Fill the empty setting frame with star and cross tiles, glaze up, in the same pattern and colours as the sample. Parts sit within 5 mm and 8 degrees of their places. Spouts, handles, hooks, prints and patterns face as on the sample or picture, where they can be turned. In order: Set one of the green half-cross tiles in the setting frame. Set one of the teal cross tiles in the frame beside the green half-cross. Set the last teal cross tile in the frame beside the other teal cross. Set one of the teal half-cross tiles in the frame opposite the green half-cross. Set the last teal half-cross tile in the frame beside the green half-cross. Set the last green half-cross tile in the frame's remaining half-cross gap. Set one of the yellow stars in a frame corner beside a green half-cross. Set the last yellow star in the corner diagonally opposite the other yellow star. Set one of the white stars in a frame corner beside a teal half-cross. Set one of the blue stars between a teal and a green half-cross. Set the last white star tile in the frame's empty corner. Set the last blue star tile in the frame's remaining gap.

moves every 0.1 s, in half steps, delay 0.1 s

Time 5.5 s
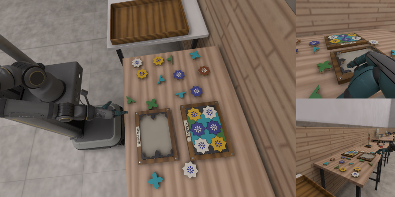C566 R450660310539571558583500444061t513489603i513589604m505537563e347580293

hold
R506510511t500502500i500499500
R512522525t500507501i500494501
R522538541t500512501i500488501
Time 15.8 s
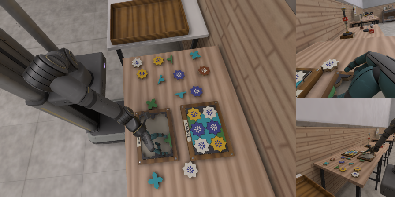C566 R501670266582557496497497400041t513503605i513576605m505537561e419584309

R469492418504546514500
R471496415506546513500
R471498415506546513500
R471502415506546511500
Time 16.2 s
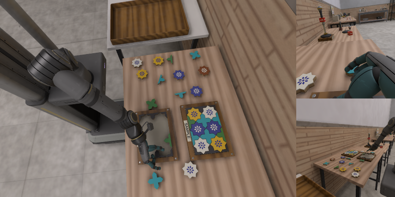C566 R496669251574563477471498404042t513502605i513576605m505537562e422583313

R472508419506544511500
R475518427508540511500
R479530439507534509500e519542477
R485538456507524507500
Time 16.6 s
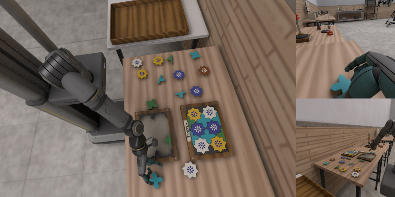C566 R491671237563568462449499414042t513502605i513576605m505537562e427587313

R490540475505514503500
R494528489
hold
hold
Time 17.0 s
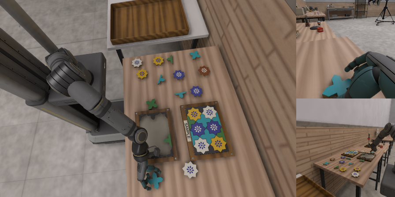C566 R489677233558571459442500419042t513502605i513576605m505537562e429593309

hold
R502516500t500502500i500497500
R504528497t500508500i500492500
R504528497t500511500i500488500
Rt500511500i500488500
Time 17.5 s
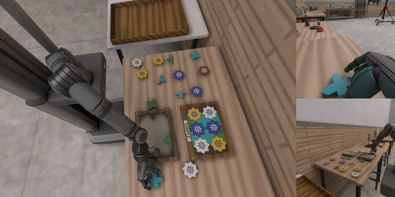C566 R489679233558571459442500419038t513504605i513573605m505537562e430595309

Rt500509500i500488500
Rt500509500i500495500
Rt500508500i500495500
Rt500500499i500496499
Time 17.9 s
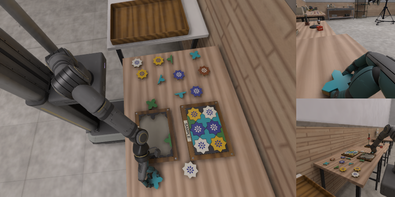C566 R489681232558571459442500419021t513516605i513560606m505537562e430596308

Rt501502499i501491498m500500498
R500498500i501491498m500500497
R500488500t501508499i501491499
R500474502t500506499i500495499m500500497
